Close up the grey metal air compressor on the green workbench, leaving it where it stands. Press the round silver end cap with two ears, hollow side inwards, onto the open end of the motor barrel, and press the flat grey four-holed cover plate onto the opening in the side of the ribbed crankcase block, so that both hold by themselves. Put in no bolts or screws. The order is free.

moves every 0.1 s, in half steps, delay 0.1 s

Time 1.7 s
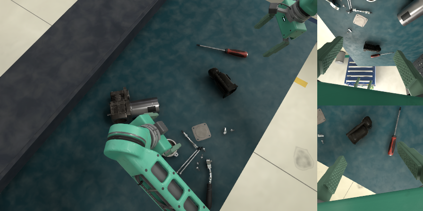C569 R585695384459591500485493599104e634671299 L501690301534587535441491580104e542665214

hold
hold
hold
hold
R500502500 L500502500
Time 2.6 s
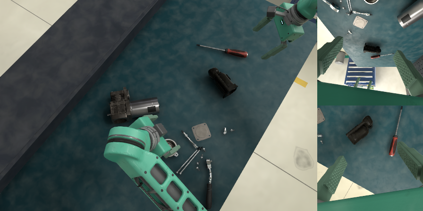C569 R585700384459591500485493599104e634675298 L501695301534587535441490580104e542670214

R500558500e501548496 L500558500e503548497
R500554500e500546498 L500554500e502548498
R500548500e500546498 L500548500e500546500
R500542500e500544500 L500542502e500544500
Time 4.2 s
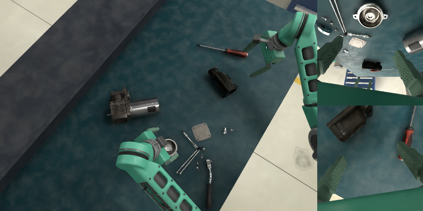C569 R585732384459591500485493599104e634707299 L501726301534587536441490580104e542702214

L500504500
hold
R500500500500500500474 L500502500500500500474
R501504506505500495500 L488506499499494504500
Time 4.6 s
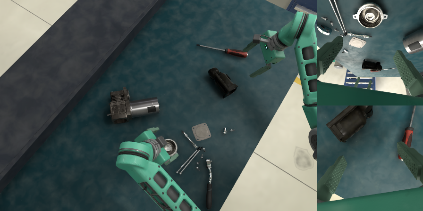C569 R585732384459591500485493599104e634707299 L501727301534587535441490580104e542702214

R502510517513500489500 L470514497496488507500
R503514531522502483500 L444524494493476515500
R502514548532502476500 L420532490491466521500
R499506559541502472500 L402534488494458527500
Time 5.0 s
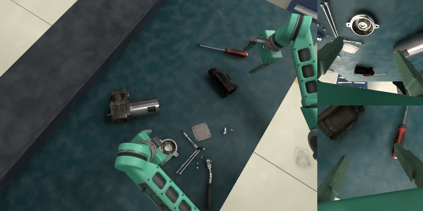C569 R585734390470594514484481597082e633708298 L490731300520591536430488571095e541703214

R496494565550502470500 L390532486495454530500
R489476567554500471500 L383524484499450533500
R481464565555496475500 L381516483503450531500
R473446566558494478500 L379508481509450533500
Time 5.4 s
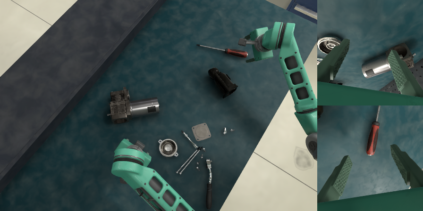C569 R583730404488587547477452584078e631709296 L467737297489593536415472544078e541704212

R464438558559492483500 L384498480511450533500
R455422547558490487500 L386488478515452534500
R444414539560488489500 L387478481521454535500
R437406527559484491500 L395470483525458534500
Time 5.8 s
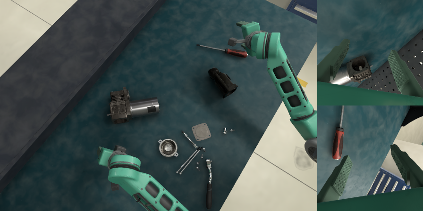C569 R574716414492563578465425557078e631710293 L444735293456583536414450511078e541706210

R429400515559480493500 L402464482529460533500
R422398501557478494500 L410456482531464534500
R414394489556476496500 L416450483534468532500
R412396474554472498500 L427444488536474533500
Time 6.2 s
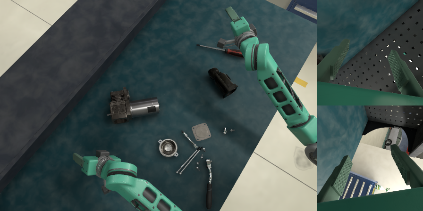C569 R559695415481528594456412518078e631711291 L425727289431562537429433478078e542707209

R406396460553470500500 L435440489540478532500
R408402446549468499500 L447440490540484530500
R404406433550464497500 L453434491542488530500
R405416421548462496500 L462432496544492531500
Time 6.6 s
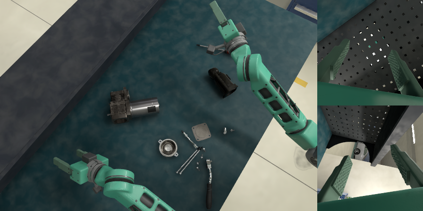C569 R539674404460495592456414476078e631711288 L413714287415534541448431450078e542708207

R407426411544462496500 L474434498545496529500
R411436402542460495500 L486434499543502526500
R415448395541458493500 L493434503542508524500
R433464407532464493500 L499446504535510518500
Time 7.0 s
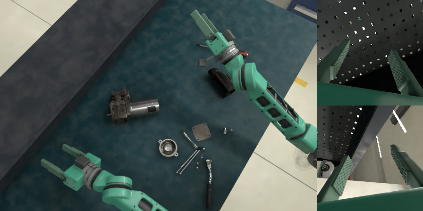C569 R521661385436472572465428440078e633711287 L409700287412505547459441430078e543709205

R459480437522476495500 L503468503524508512500
R474492459513484497500 L505480503514506509500
R479498467511488496500 L505488503511506507500
R479498467509488496500 L503486503511506505500
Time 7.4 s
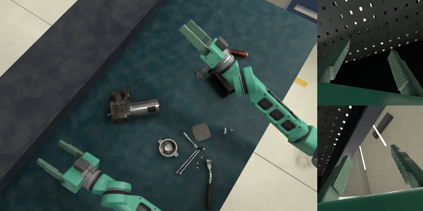C569 R514658374427466559471437427078e634709285 L410695288415492551460448425078e543709204

R481498467509488496500 L504484501509506504500
R483496467509488496500 L506484501509506506500
R481496465511488496500 L508482502511508507500
R475498449514484493500 L512480503515512507500
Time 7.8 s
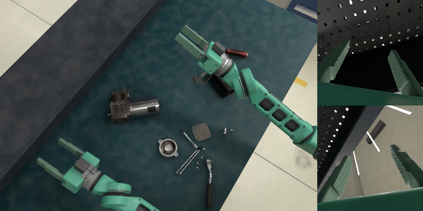C569 R510657367421464550476443421078e636702284 L411692288417485553459452422078e543708204

R468504433517478489500 L518474504517516508500
R464508422519474488500 L521474505519520508500
R463516412522470484500 L529470509523524509500
R459528392528462478500 L538464513526530510500
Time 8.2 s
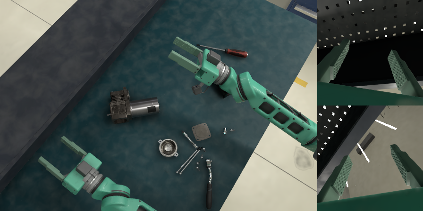C569 R503658352411466531486456411078e639692282 L415686289425472560452460422078e544704203

R462548379529458472500e510470494 L552466514528536511500
R472568379528458465500e509492496 L563476512527540508500
R483582392527462463500e507504495 L567482513523544507500
R493592402526462459500e507504497 L573486514520548504500
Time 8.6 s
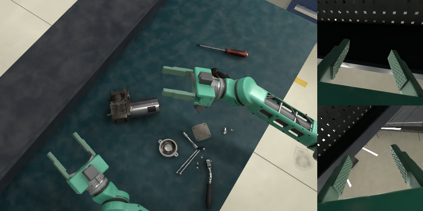C569 R497671328401485499505476403078e641689281 L427681292446456572434470431078e545704201

R505604415525466454500e505504497 L577498511514550503500
R518612430525470452500e505508497 L584506509510552500500
R531618445524474450500e507504497 L587516507504552499500
R544620461522476448500e505506497 L589524506501552496500
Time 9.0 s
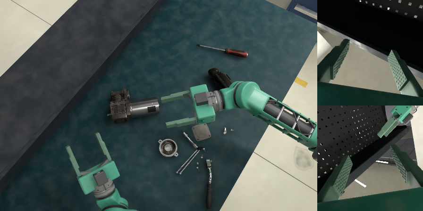C569 R500694313404519478520488403078e642690280 L444682294473451583413475457078e545705200

R555618475522480448500 L590532500497552495500
R566620490523484446500 L591542496491554494500
R575612503523488444500 L592548492487554493500
R585608515521492441500 L591556488481552492500
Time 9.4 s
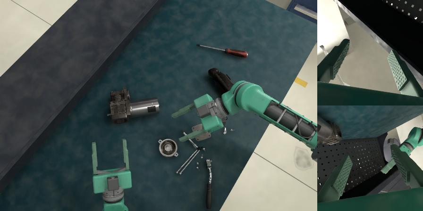C569 R513718310422557473528494404078e644689279 L463690294503456590403478493078e546706198

R593596525521496443500 L588562483477550491500
R599588533521498445500 L585568478474548490500
R596574536522500450500 L575570476474544490500
R584554535518502457500 L563562475475536492500
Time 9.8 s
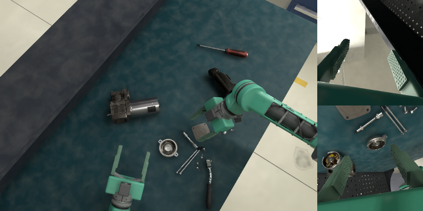C569 R532736316450585483528497404078e645686278 L480703289531470590405487528078e547707197

R567536531514502466500 L548550480479528493500
R548524523510502476500 L532536485484518496500
R528514512507502485500 L519522490490512498500
R513506505
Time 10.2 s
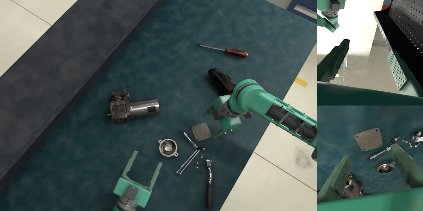C569 R543742321466594491526500404078e646685278 L488712286543479588410495543078e547707196

hold
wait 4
R498500500
hold
R498500500
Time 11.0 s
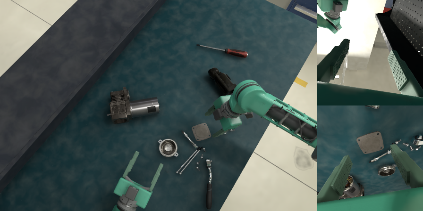C569 R544742321467594491526500403078e646685278 L488712286544480588410495544078e547707197

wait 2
R491512496500498500500e495512505 Le500498500
R483526492500496500500e488526510 Le500496500
R472542489500494500500e481538512 Le500496500
R468550489500492500500e476534515 Le500496500
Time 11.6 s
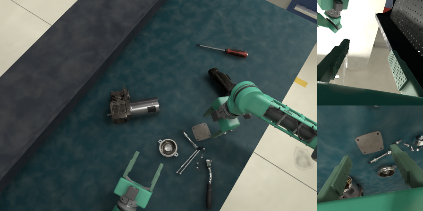C569 R541746320467594491528500404078e643690280 L488712286544480588410495543078e547706197

R469552491
R475542492500496500500
R485532495
R493522496
